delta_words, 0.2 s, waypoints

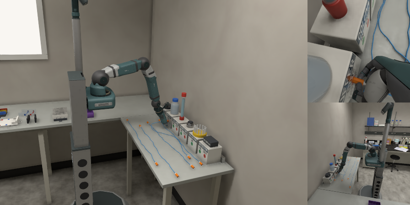R 149 852 1915, 32 54 78, 20 77 -61, 0, tips 15 37 104, 18 59 109, 7 45 62. Camera 897, 1 34 94, 100 -4 0

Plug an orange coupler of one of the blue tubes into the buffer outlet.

R right 8 up 7 away 3 tipaway 1 tipright 1t506522486i506475481m500500500
